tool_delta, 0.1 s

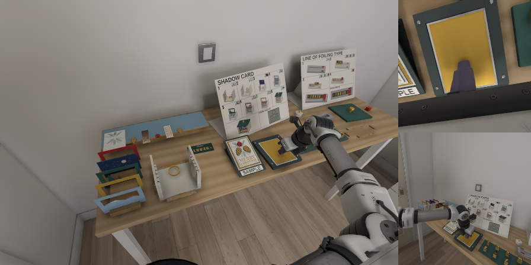R 362 593 527, -13 93 34, 94 1 33, 0. Camera 626, 0 67 74, 100 0 0

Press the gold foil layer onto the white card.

R500500509500500500500
